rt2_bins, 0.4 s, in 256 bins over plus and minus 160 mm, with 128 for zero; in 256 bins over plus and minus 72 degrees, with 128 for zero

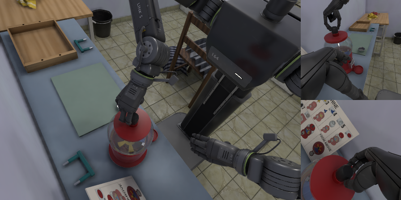R 532 -31 1062, 0 1 -100, 92 38 0, 20, tips 8 24 103, 20 59 105, 4 53 104, -8 36 47, -18 35 43. L 365 162 1041, -43 -38 -82, -65 76 0, 81, tips 13 10 103, 18 -89 104, 3 -90 105, -11 -90 102, -24 -88 86. Base. Camera 704 177 1528, -45 -39 -80, -80 59 16

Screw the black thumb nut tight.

0 128 128 128 128 128 128 184 117 116 131 129 138 130 128 130 128 128 128 128 128 128 128 128 128 128 128 128 128 0 128 128 128 128 128 128 128 128 128 128 128 128 128 128 128 128 128 128
